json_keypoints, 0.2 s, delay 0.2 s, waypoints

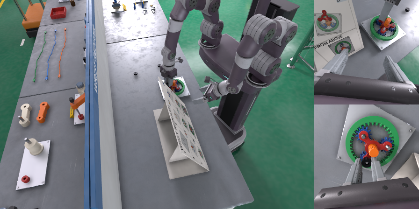R 372 -167 67, 1 0 -100, -25 97 0, 26. L 315 49 113, 33 -62 -71, -88 -47 0, 90. Base. Camera 872 593 974, -30 -56 -77, -85 52 -4
{"right": {"points": [370.4, -167.3, 186.8, 377.2, -189.1, 66.8, 365.8, -145.0, 66.8]}, "left": {"points": [275.4, 124.0, 198.2, 266.8, 23.2, 113.4, 363.8, 75.4, 113.0]}, "base": [0.0, 0.0, 0.000]}

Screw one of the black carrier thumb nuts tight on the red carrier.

{"right": {"points": [369.8, -167.2, 186.4, 360.3, -181.9, 66.2, 382.3, -151.5, 66.6]}, "left": {"points": [275.9, 125.5, 197.5, 266.4, 24.1, 113.4, 364.0, 75.0, 113.1]}, "base": [-0.2, -0.9, 0.000]}
